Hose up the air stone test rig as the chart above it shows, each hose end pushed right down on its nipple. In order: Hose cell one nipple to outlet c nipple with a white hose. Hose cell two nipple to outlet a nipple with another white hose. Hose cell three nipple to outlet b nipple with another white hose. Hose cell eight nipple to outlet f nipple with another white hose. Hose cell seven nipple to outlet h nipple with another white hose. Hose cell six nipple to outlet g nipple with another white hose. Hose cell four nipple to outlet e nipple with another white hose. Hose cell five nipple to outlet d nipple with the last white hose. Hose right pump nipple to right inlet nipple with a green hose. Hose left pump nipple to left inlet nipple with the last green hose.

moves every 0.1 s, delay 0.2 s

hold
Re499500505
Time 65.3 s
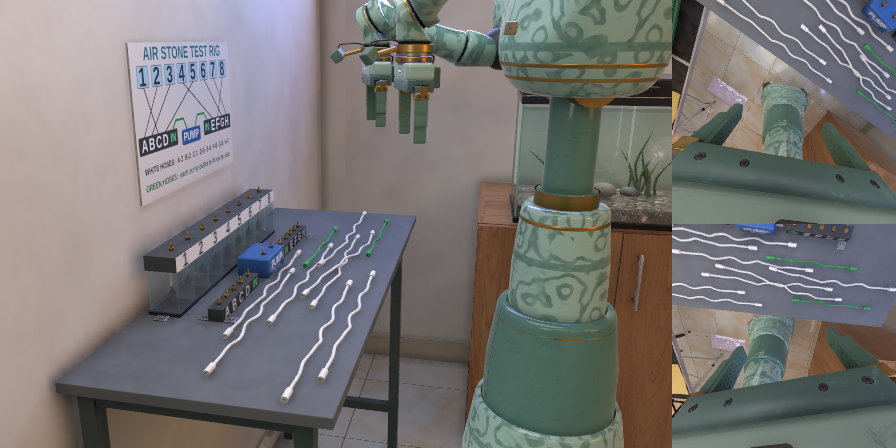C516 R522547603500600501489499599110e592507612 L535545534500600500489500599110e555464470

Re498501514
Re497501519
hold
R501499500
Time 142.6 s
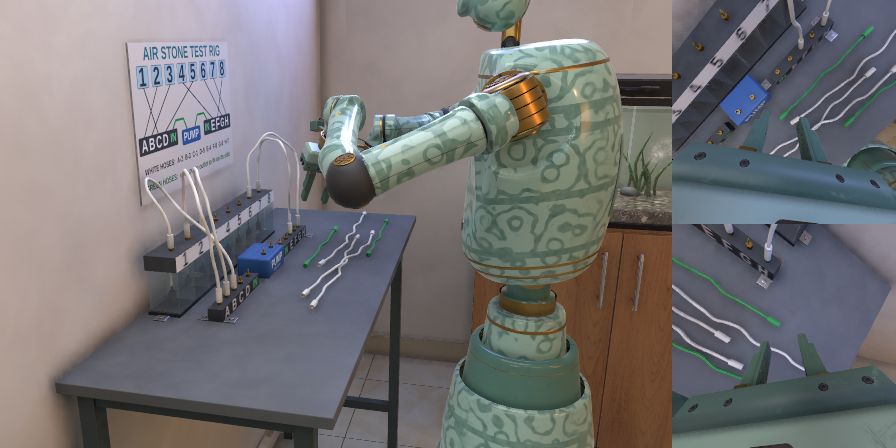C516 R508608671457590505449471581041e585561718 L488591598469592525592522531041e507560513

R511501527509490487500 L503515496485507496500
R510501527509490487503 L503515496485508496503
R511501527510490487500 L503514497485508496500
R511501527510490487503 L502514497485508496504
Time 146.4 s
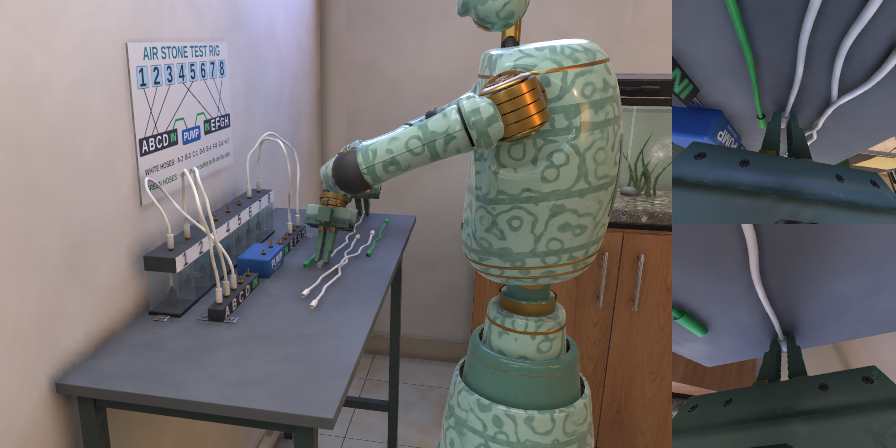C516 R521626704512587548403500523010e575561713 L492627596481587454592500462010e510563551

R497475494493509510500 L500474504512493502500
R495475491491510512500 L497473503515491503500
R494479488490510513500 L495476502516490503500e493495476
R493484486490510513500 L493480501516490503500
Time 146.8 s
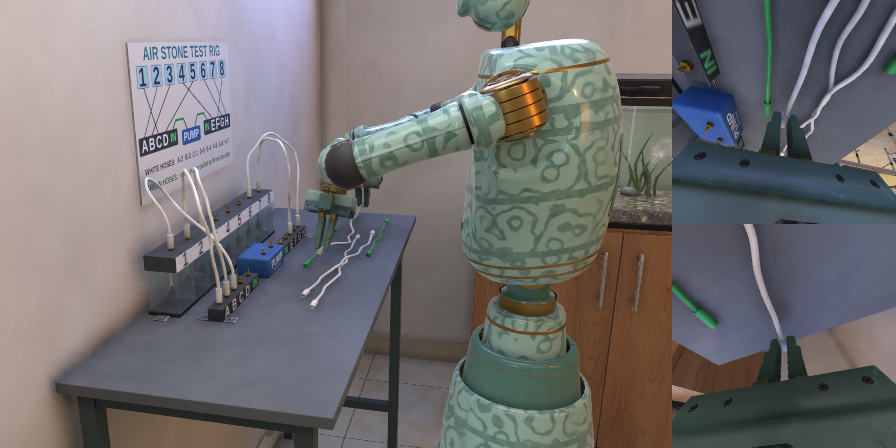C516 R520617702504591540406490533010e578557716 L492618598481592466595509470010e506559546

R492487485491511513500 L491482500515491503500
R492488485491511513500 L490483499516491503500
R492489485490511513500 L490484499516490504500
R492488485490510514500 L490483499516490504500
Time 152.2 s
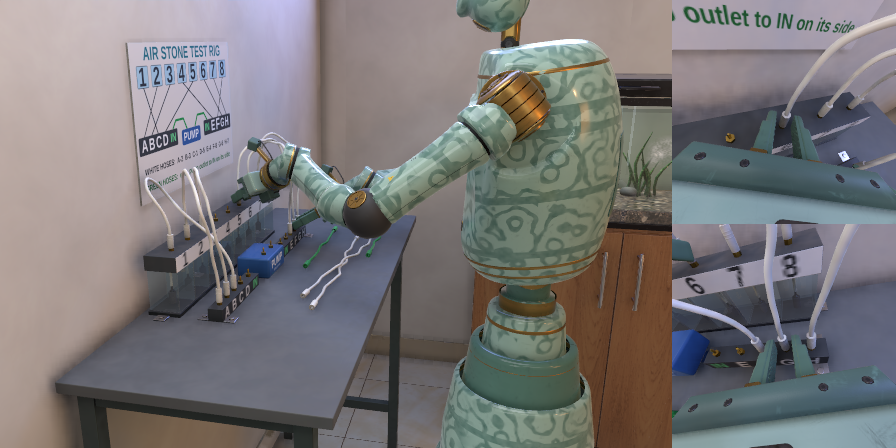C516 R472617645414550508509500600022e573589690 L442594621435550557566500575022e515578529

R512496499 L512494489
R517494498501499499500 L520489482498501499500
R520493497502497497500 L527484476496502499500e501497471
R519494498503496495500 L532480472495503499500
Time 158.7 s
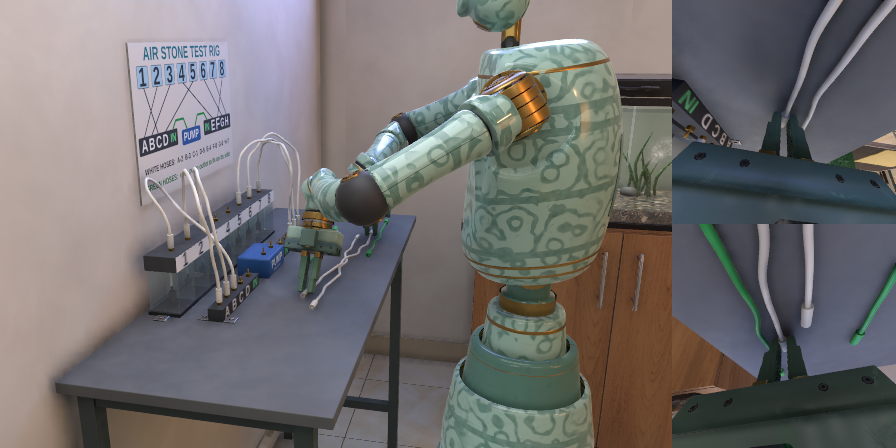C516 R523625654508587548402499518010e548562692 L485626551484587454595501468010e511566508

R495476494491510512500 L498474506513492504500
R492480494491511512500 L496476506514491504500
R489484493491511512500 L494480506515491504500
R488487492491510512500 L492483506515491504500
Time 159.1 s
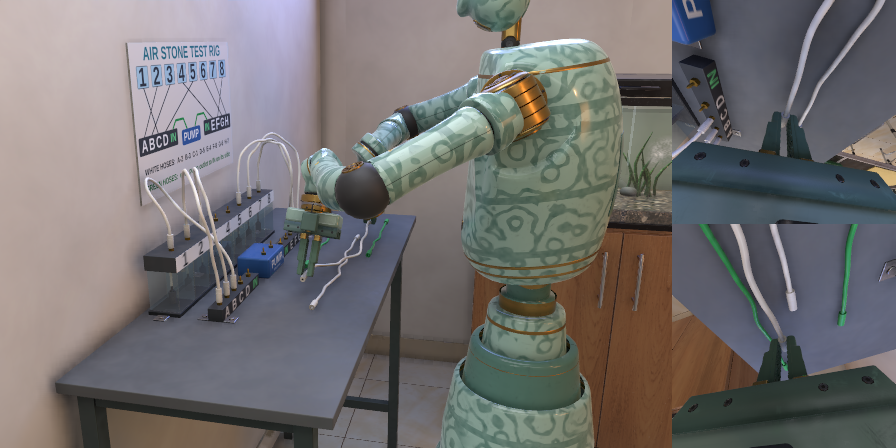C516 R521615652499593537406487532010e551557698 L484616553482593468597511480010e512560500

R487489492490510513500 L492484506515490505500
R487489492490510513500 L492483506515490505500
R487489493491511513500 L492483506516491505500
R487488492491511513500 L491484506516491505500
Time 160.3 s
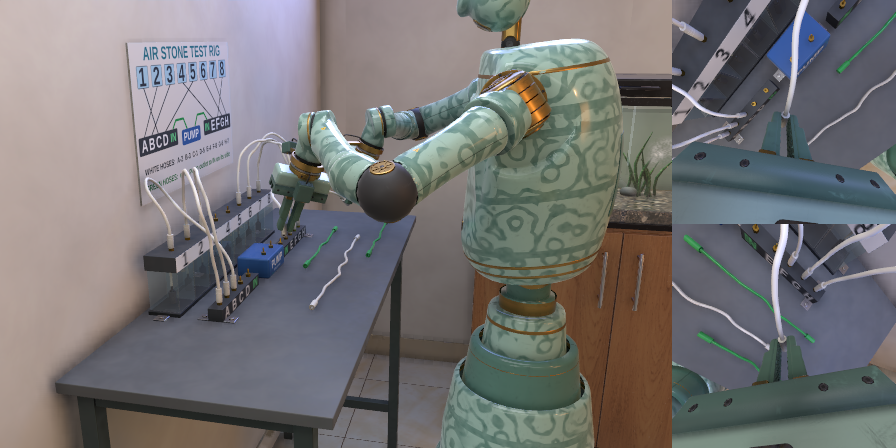C516 R505600643459591508445468577010e559561703 L473595561466592520591527533010e520558485

R487487494491511513500 L491482505515491505500
R487487494491511512500 L491481505516491505500
R487487494491510512500 L490482505516491505500e509507495
R487488494491510513500 L488483507515491505500
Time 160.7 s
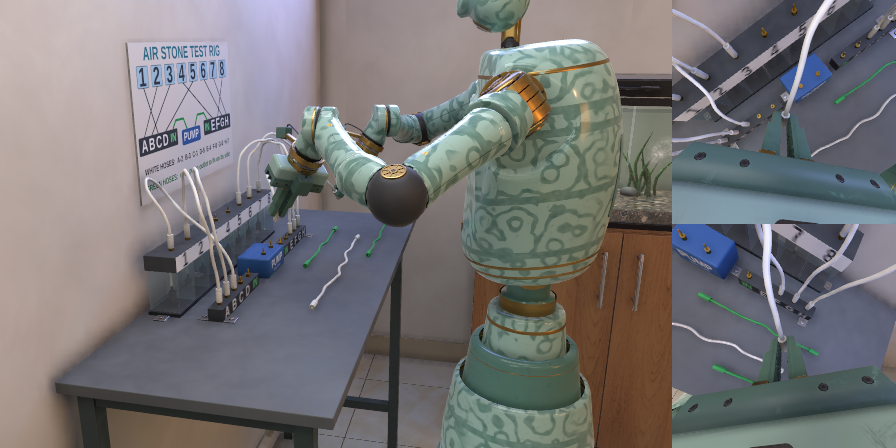C516 R500595640444583503463472589010e560564703 L469587563455583533583524551010e524559481

R487493494491510513500 L482489512515491505500
R486499494491510512500 L475496517514491505500
R485506494492509512500 L466504524514491505500
R485510493492509511500 L460508529514491504500
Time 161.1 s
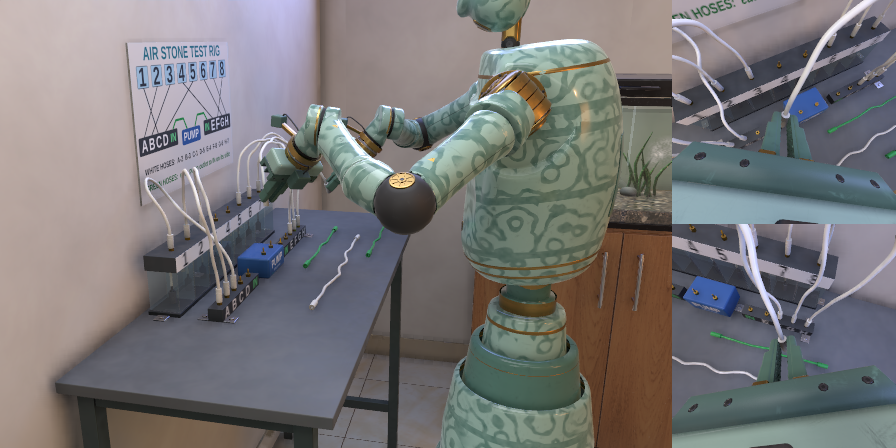C516 R493591638429570502484481597010e561569700 L462581567443569545572515568010e525564482

R485514493492509511500 L459511530513492504500
R484516492492508511500 L460511528512493505500
R481520490494507509500 L467511524509494504500
R477525487495506507500e494513481 L474509519506495503500
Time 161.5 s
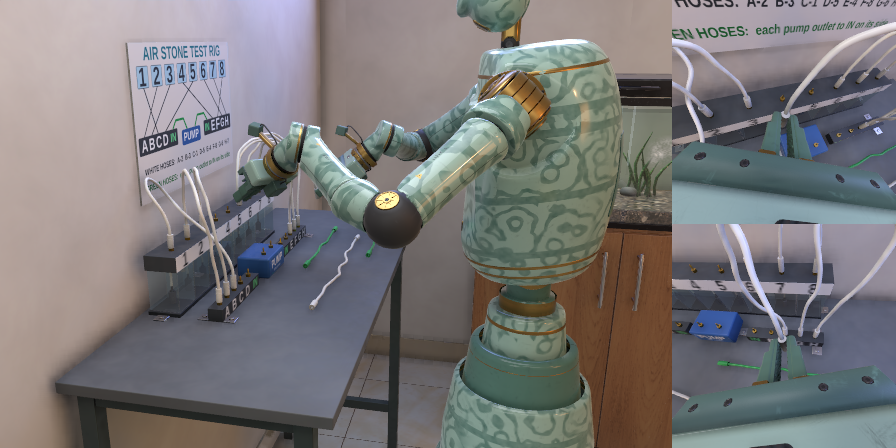C516 R487594635420560505498490599010e562575696 L447584577435558549563506577010e522572493

R474528486496504505500e490509480 L483507513503497502500
R473526487498502504500e489506480 L490505508
R476519491499501502500e489502484 L496502504
R480512496e491498489 L499500502
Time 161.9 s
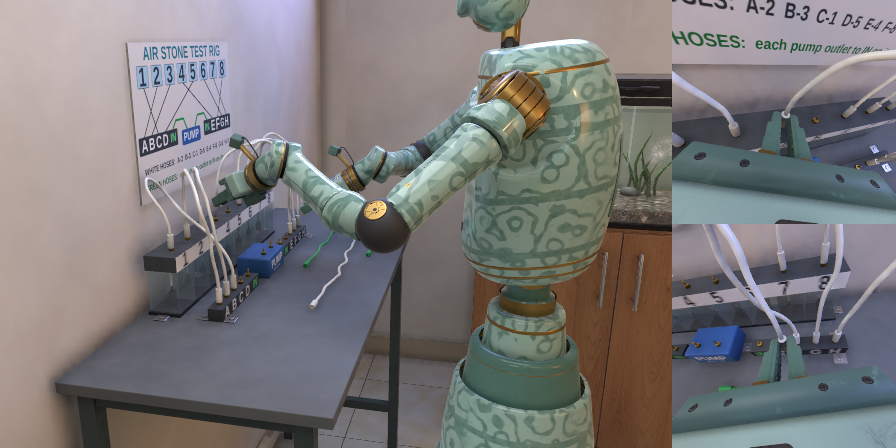C516 R477605630415551508508499600010e561581688 L435588586429550550558500582010e520577505

R488507499e494498495 L500500500500500500500
R494504500500500500500e497498499 L500500500
hold
hold
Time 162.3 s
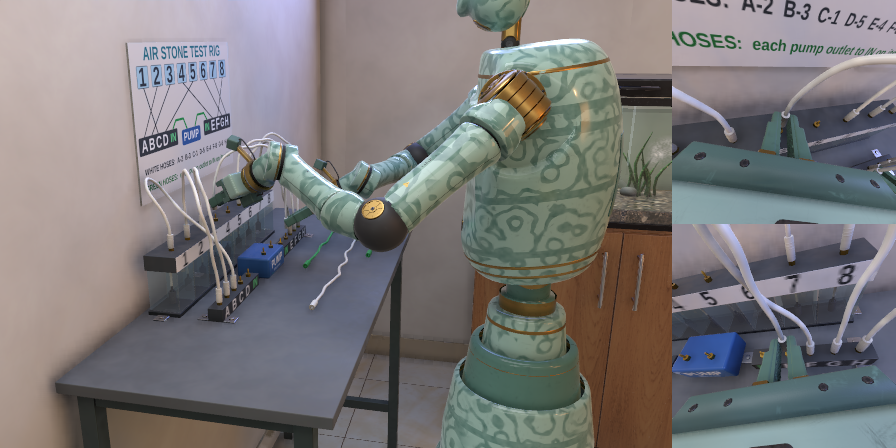C516 R469611628414550508509500600010e557581683 L434589587429550550558500582010e519577506

hold
R500502500 L501502500
R500504500 L501505500
R501506500 L501506500
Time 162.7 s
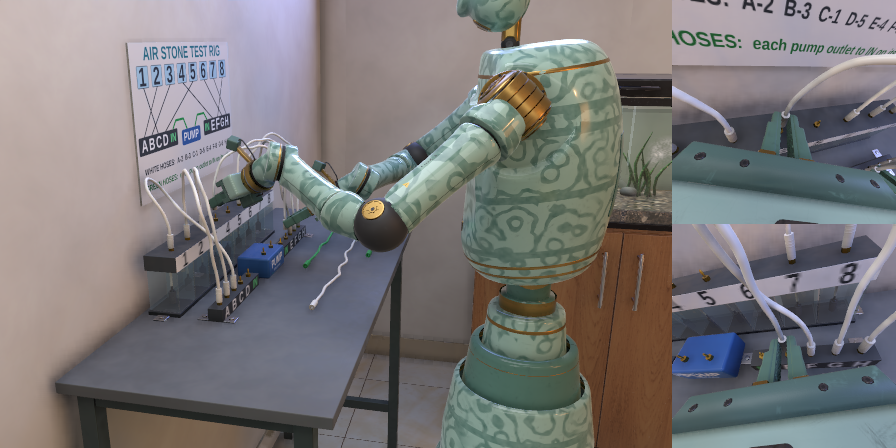C516 R468611628414550508509500600010e557581683 L434589587429550550558500582010e519577506

R501506500 L501505500
R501508500 L501507500
R501510500 L501510500
R500514500 L500514500
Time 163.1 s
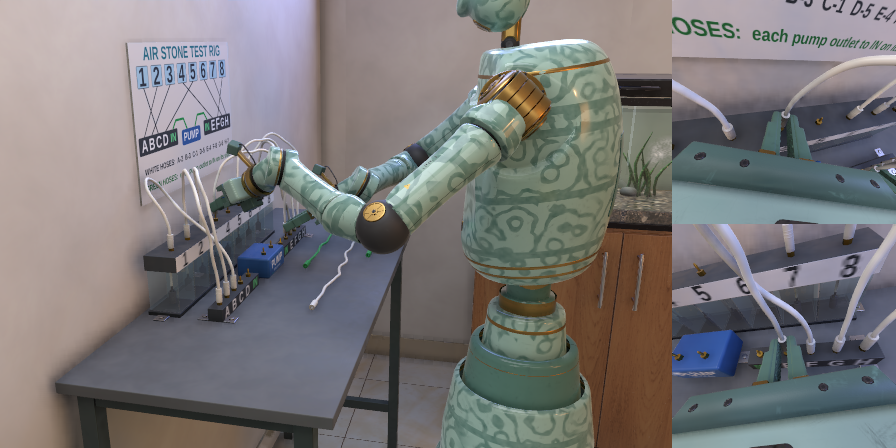C516 R468614628414550508509500600010e557582682 L434591587429550550558500582010e520578506

R500515500 L500516500
R500514500 L500515500
hold
hold
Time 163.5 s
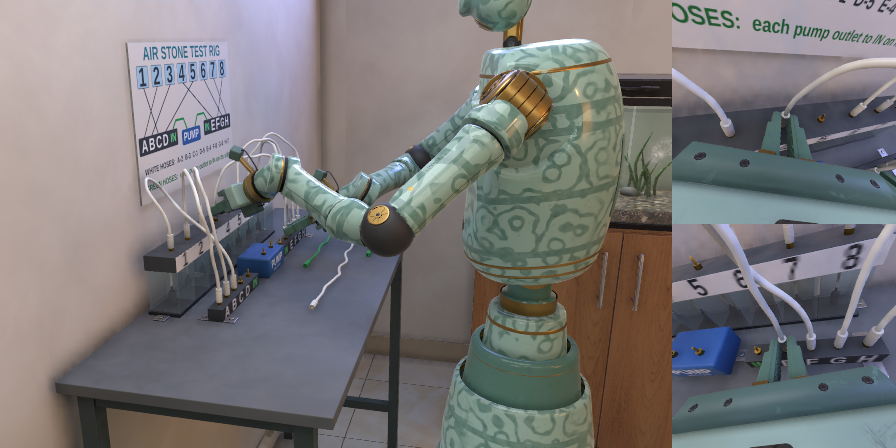C516 R468616628413548509509500600010e558583681 L434594587428548550558501582010e521579506

R500505500 L500506500
R500502500499500497512 L500502500499500497512
R500501500
L500498501
hold
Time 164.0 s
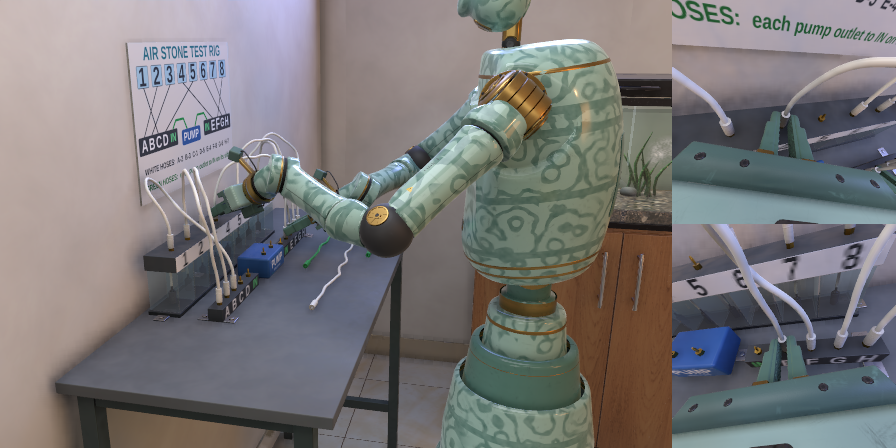C516 R468616628413548508510500600010e558583682 L434595586429549550558500582022e521580506

L502498499
R504498500 L504498497
R509496499 L508496493
R516495499501499499500e504499507 L517491487498501500500
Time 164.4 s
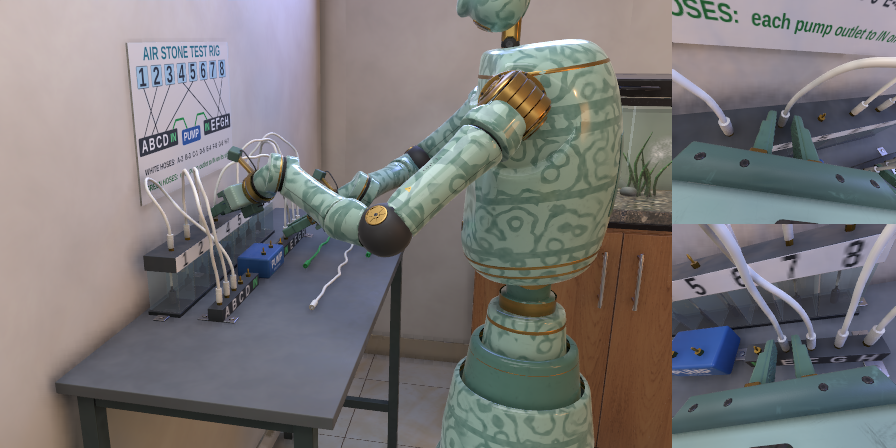C516 R468616628414550508509500600022e558583682 L434594586429550550558500582022e521579506

R520494498502498497500 L526486482497502499500
R519493498503497496500 L533481477496503498500
R518493497504496495500 L537479474495504498500
R518494498504495494500 L540479472493504497500
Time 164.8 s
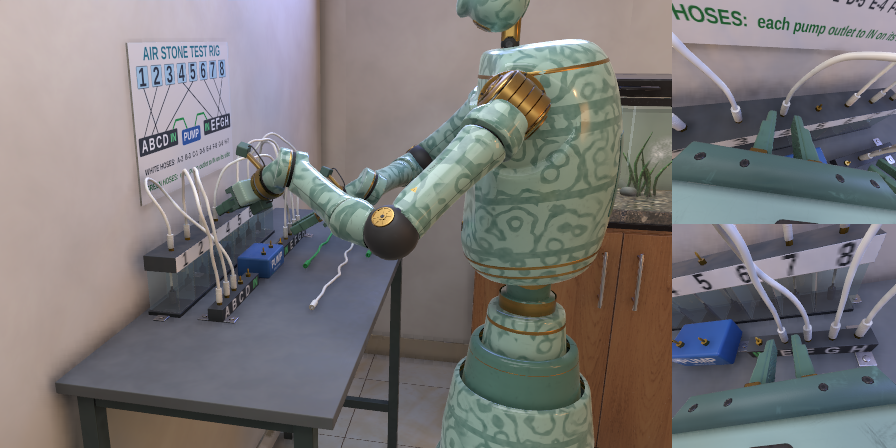C516 R474615627414551507508499600022e560583684 L441591582430551550558501581022e524578499

R519493498505495493500 L541479471492505497500
R521491498506493491500 L543484470490506496500
R524489497507492490503e498492507 L544490469488507495503
R525488498508492489500e496491506 L542495470487508495500
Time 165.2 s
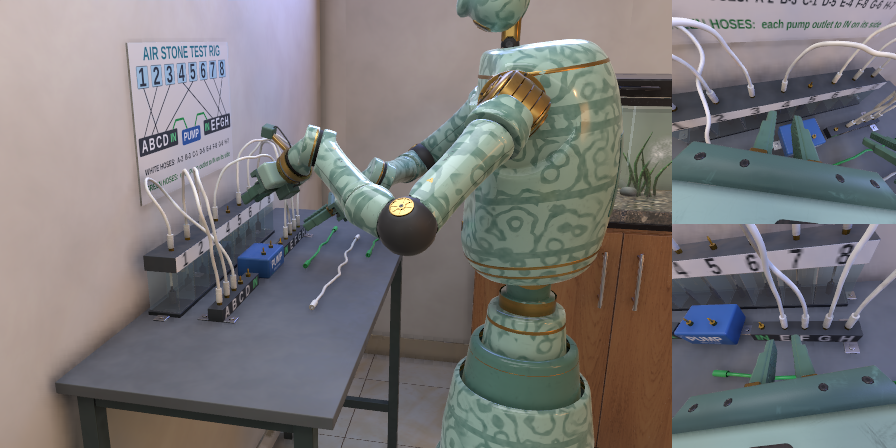C516 R482612626419558505501492600022e561583687 L457582570435558549563506577022e529570484

R524489499508491487503 L538500472486508495503
R521492502509490486500 L529506476485509494500
R516496506509490487503 L520510481485509494503
R512500509509490487500 L512513487485509494500
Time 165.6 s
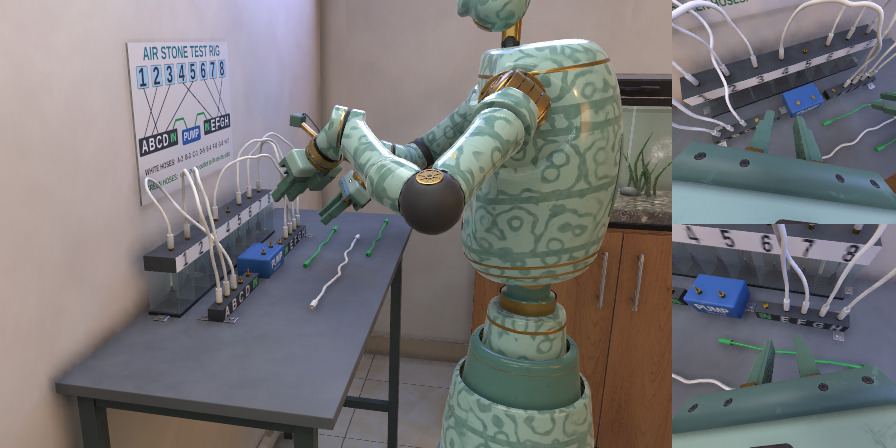C516 R492607625428570502486483598028e560579690 L475579558444570543571515568028e535557470

R510502510509490486504 L507516489484509494503
R510502511509490486500 L505516490484509494500
R509502511509490486503 L505516490485509494504
R510502511509490486500 L505516490485509494500
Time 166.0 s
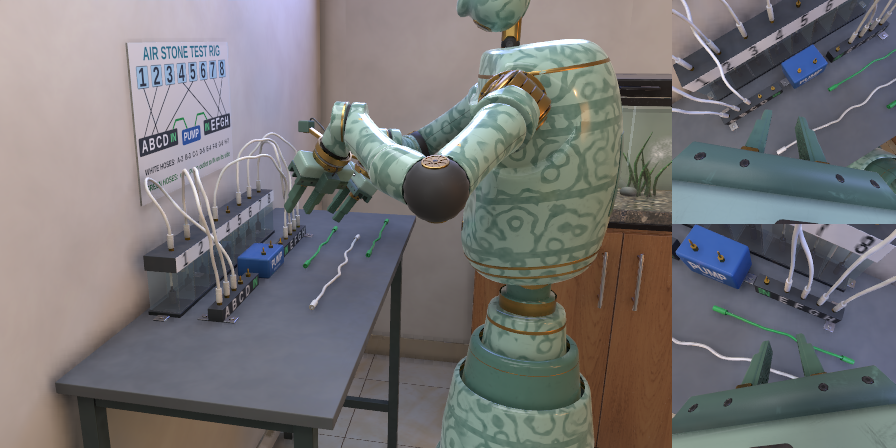C516 R498607629442582503468474591035e558574692 L481585552455583533581522554034e535553469

R510502511509490486503 L505516489485508494503
R510501512509490487500 L505515490485508495500
R510501512509490487504 L505515490485509495504
R510501511509490486500 L505515489485509494500
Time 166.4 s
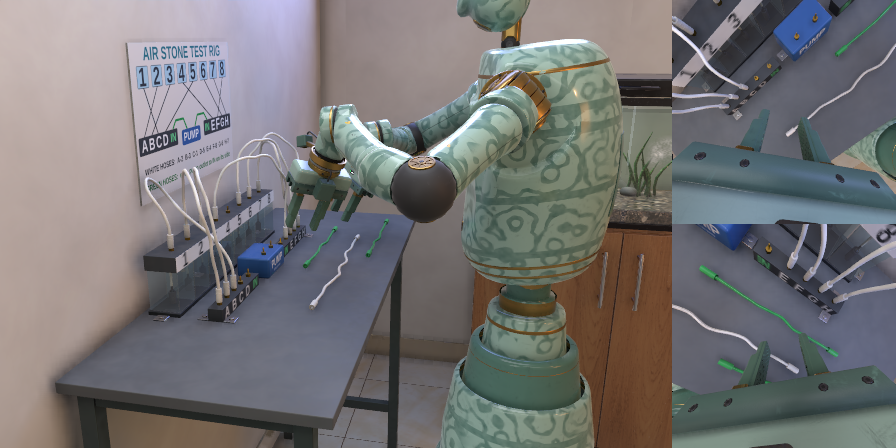C516 R502608633459591507449471581041e555569694 L483592547467592519589525538041e531554472

R510501511510489486503 L505515489485508494503
R510501512510489487500 L505515489485508495500
R510501512509490487503 L504514489485508495503
R510500512509490487500 L504514489485508495500
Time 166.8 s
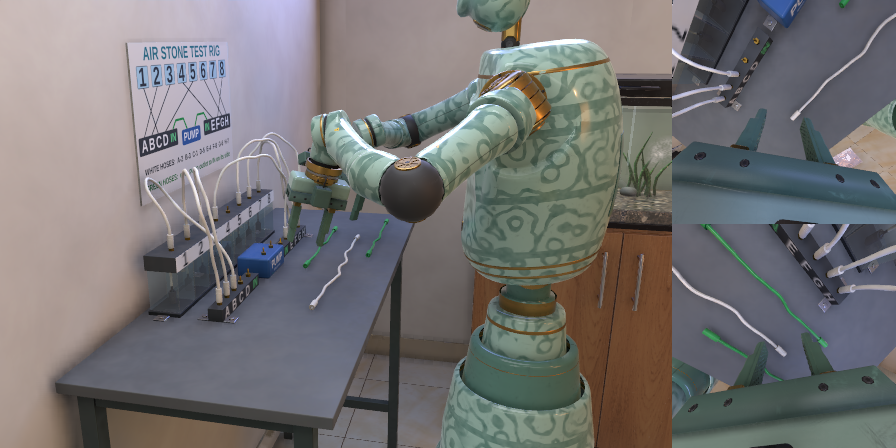C516 R506608638476596515432472568048e551563694 L485598543476597502595523520048e527555476

R509500512509490486503 L505514489485509495503
R509500512509490486500 L505514489485509495500
R509501511509490487500 L504513490485509495500
R508504508509490487500 L504514493485508495500
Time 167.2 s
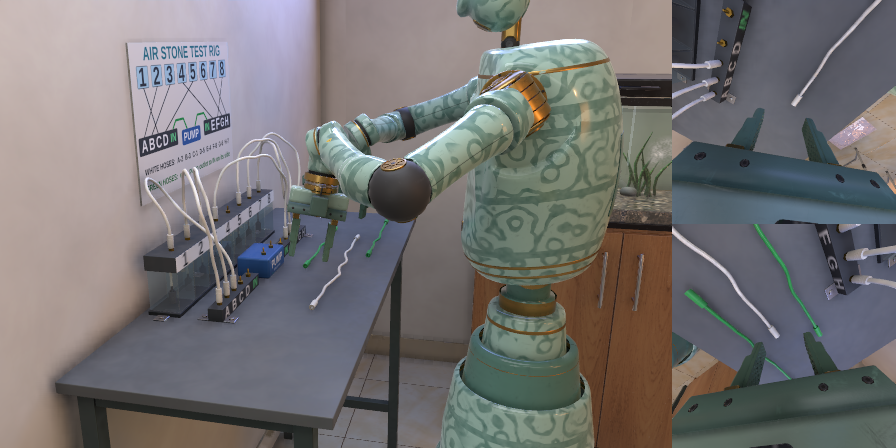C516 R510609643491596526418479552054e548558694 L487604538483597484598518503054e524556480

R506507504509490487500 L504515497485508495500
R503511499509490487500 L503517501486508495500
R501513496508491488500e485496478 L502516504487508495500
R500511496506494491500e488496481 L503512504490506496500e488499519
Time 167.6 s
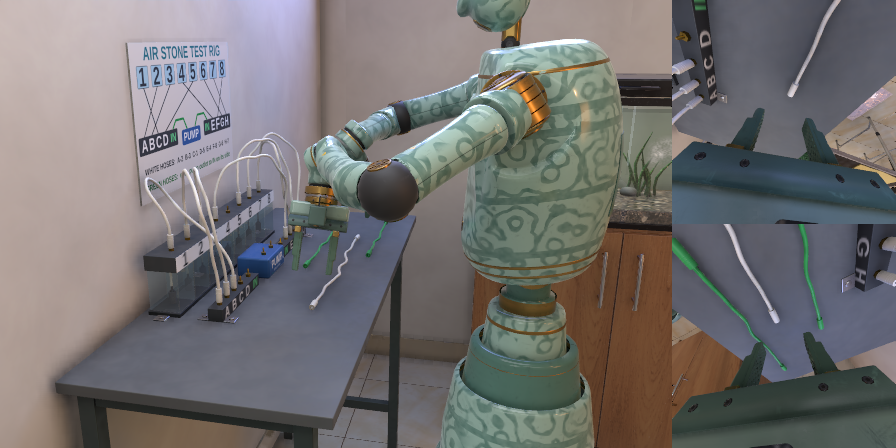C516 R513611647505592538408490537054e544554690 L489611535487593465599509487054e519558486

R500507497504496495500 L502507503493504498500e490496513
R501504498502498498500 L502503501e495497506
L501501500
L500499500500500500500
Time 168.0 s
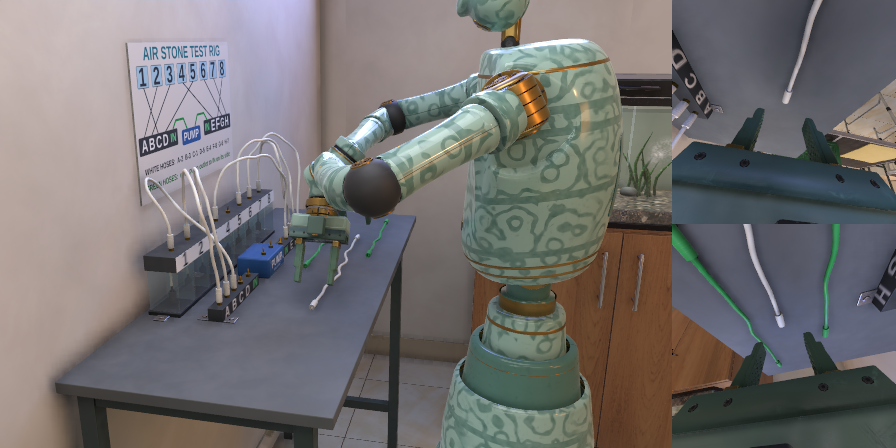C516 R513615645513587548404500527054e539553682 L489616536488587452597501477054e514558493

hold
hold
R500502499500500500469 L500503501500500500469
R500505499500500500468 L500506501500500500468
R500511500 L501511501
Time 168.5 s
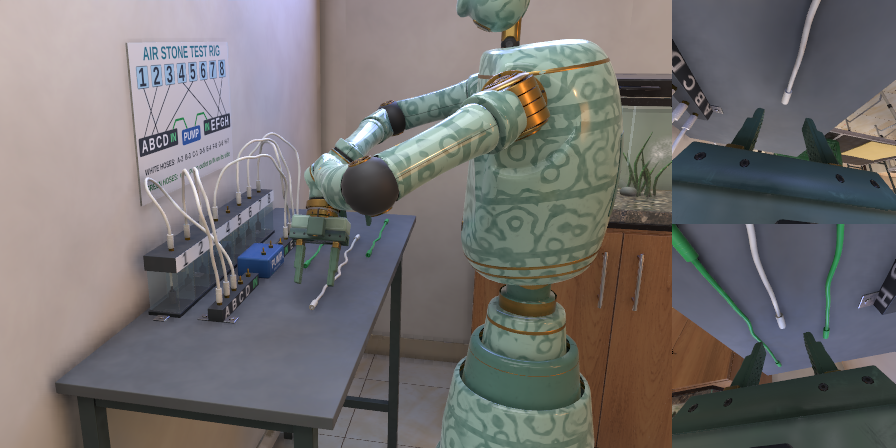C516 R513616645513587548404500527054e538553682 L489616536488586451597500477054e514557494

R501515500500501500500 L501515500
R501517500 L500517500
R500516500 L500517500
R500513500 L501513500
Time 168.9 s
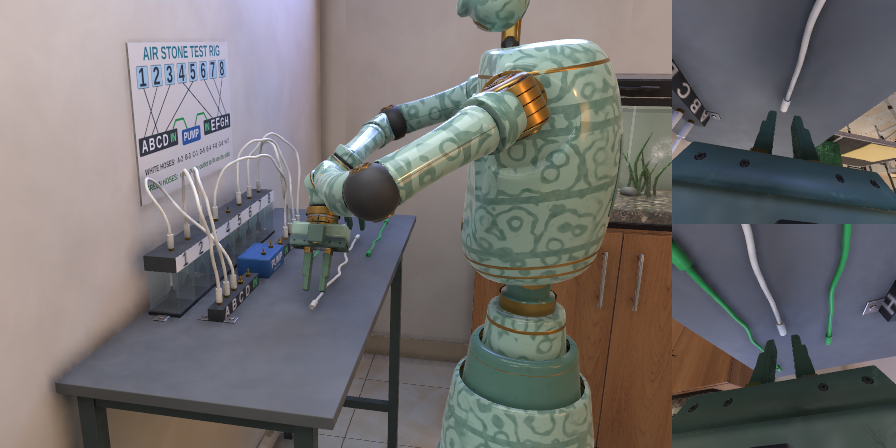C516 R513620645514586548404500527022e539557681 L489621537489586451597500477022e515561495

R501508500 L501507500
R501503500 L501503500
hold
R500500500
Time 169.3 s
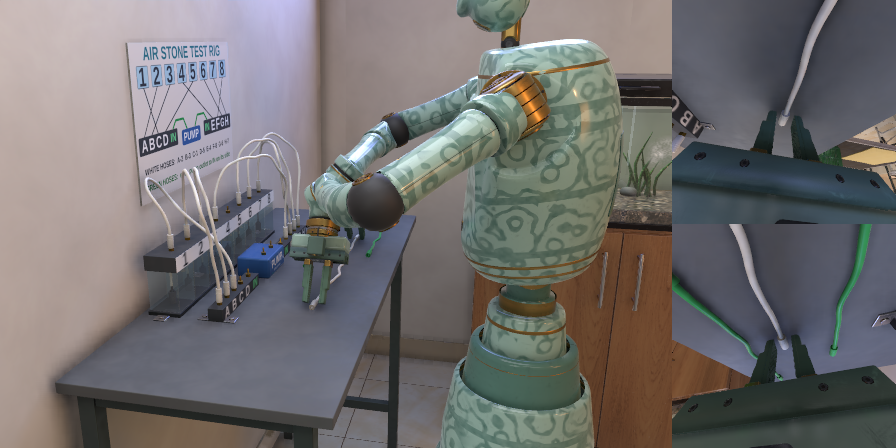C516 R513626645514586548404500527022e541561680 L489626537489586451597500477022e516565496

R500500500500500500478 L500499500500500500478
hold
hold
hold
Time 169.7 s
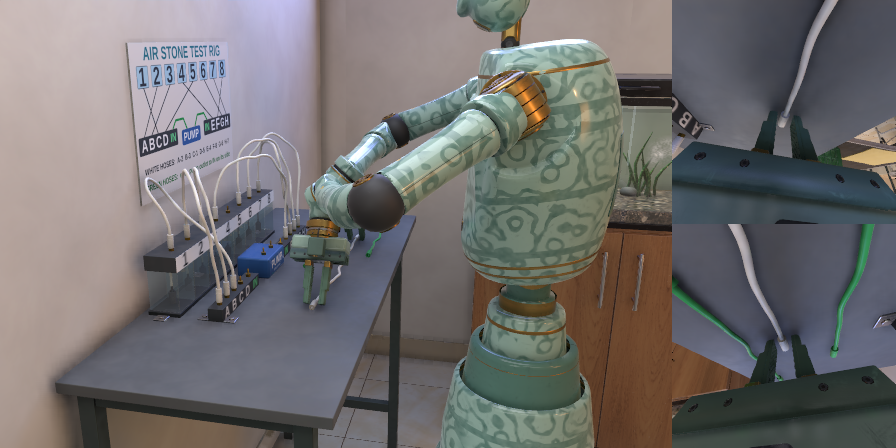C516 R513626645514586548404500527010e541561680 L489627537489586451597500477010e516565496

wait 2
R500494499498501502500 L500495501502499501500
R499488498496503504500 L500488502505497502500
R498480496494505507500 L501480503509494504500
R497475494493506509500e504490514 L500475503511492506500
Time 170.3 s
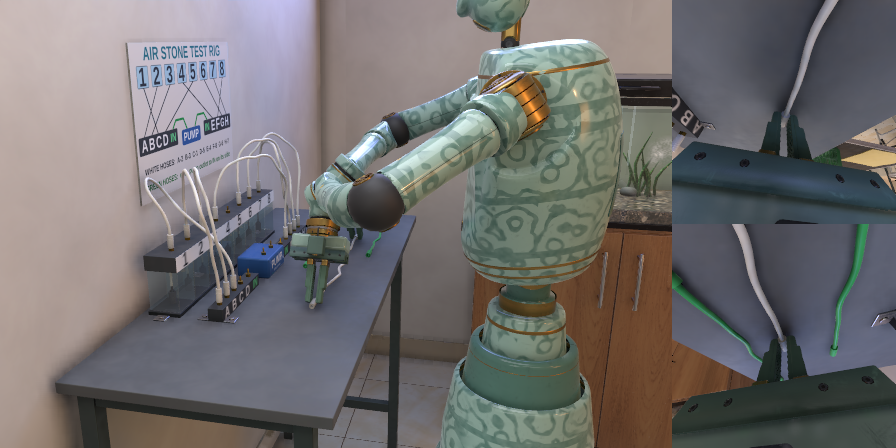C516 R513624645512588546404498529010e541560681 L489625537488588454598502479010e516563494

R493474491491508510500 L498476502513491506500
R490477489490508511500 L496480501514490506500
R486480486490508512500 L494485499514489507500
R484483484490509512500 L492487498514489507500e514499481
